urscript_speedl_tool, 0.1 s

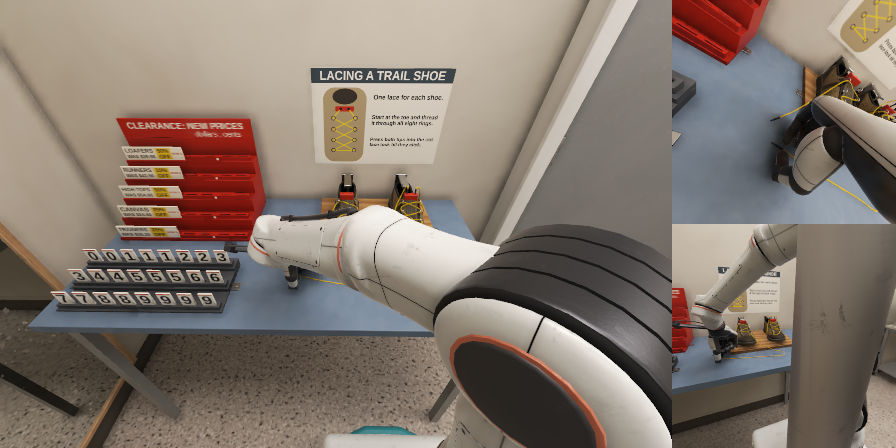R -100 590 493, 1 100 -1, 22 1 98, 3, tips 24 49 154, 25 84 156, 9 62 105, -14 57 93, -30 55 84. Base. Camera 587, 0 63 78, 100 0 0

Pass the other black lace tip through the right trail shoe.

speedl(in_tool([0.000, 0.000, 0.000, 0.00, 0.00, 0.00]), a=5)
rq_move(250)
set_thumb([0.000, 0.000, 0.000])
set_index([0.000, -0.015, 0.002])
set_middle([0.000, 0.000, 0.000])
set_ring([0.000, 0.000, 0.000])
set_little([0.000, 0.000, 0.000])
set_base([0.000, 0.000, 0.00])
